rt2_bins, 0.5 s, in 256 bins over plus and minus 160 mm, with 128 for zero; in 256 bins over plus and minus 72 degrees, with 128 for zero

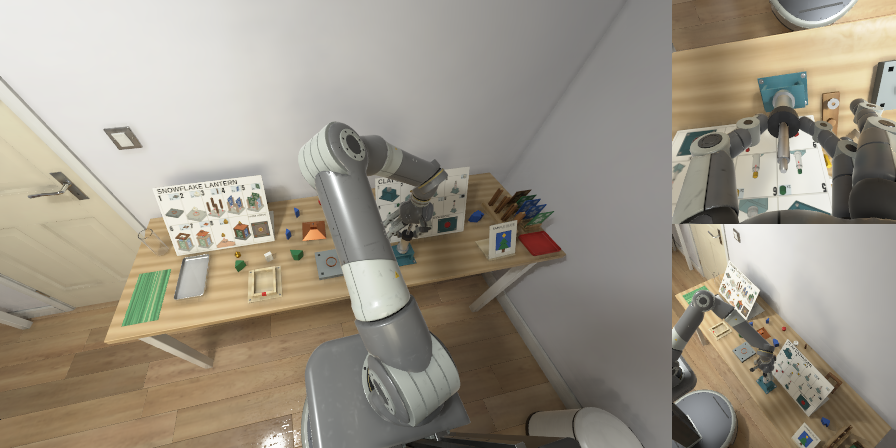R 511 -253 951, 0 0 -100, 22 98 0, 38, tips 0 -32 176, 30 95 176, 0 29 178, -30 95 176. Camera 14 139 1698, 62 -14 -77, -22 -98 0

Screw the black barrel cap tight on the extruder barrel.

0 128 128 128 128 128 36 216 128 128 128 128 128 128 128 128 128 128 128 128
